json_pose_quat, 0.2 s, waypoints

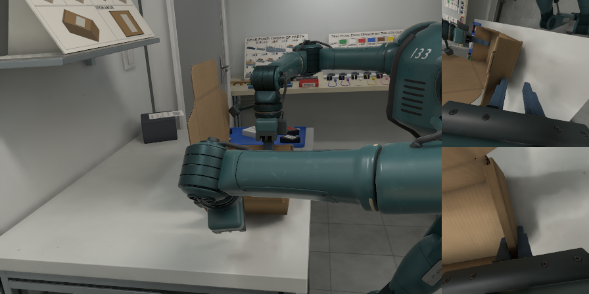R 425 -42 25, 1 6 -100, 2 -100 -6, 9. L 437 286 77, 1 -79 -61, -13 60 -79, 30. Base. Camera 298 901 387, 24 -92 -31, -97 -23 -8
{"right": {"position": [0.425, -0.042, 0.025], "rotation": [0.028, -1.000, -0.008, -0.008], "gripper": 0.009}, "left": {"position": [0.437, 0.286, 0.077], "rotation": [0.022, 0.060, -0.895, 0.441], "gripper": 0.030}, "base": [0.000, 0.000, 0.000]}

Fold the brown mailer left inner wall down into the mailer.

{"right": {"position": [0.425, -0.040, 0.024], "rotation": [0.010, -1.000, -0.009, -0.006], "gripper": 0.004}, "left": {"position": [0.439, 0.240, 0.083], "rotation": [0.002, 0.017, -0.902, 0.432], "gripper": 0.055}}
